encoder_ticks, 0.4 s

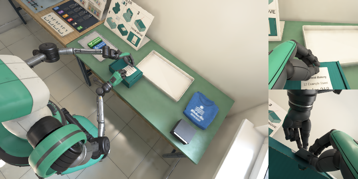R joints 24 13 -48 95 -76 -53 89, 595 -27 94, 88 -7 -48, 47 -5 88, 0, tips 14 43 123, 23 54 125, 6 54 125, -10 43 56, -22 42 50. L joints 73 24 -73 71 55 -35 74, 680 -27 104, 9 -69 -72, -99 -13 0, 0, tips 16 -44 124, 24 -54 125, 6 -51 126, -10 -41 61, -22 -40 55. Torso joints 242. Base. Camera 163 -381 974, 39 22 -89, 66 -74 11
2317,2192,1499,3124,1188,1449,3066,0,14,43,123,23,54,125,6,54,125,-10,43,56,-22,42,50,2882,2318,1212,2854,2670,1650,2885,0,16,-44,124,24,-54,125,6,-51,126,-10,-41,61,-22,-40,55,242,0,0,2048

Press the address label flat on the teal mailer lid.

2317,2192,1499,3124,1189,1449,3066,0,14,53,119,22,47,122,6,49,123,-11,42,56,-22,42,50,2873,2307,1211,2841,2655,1659,2893,0,16,-48,123,23,-52,125,6,-49,125,-10,-41,61,-21,-41,55,242,0,0,2048
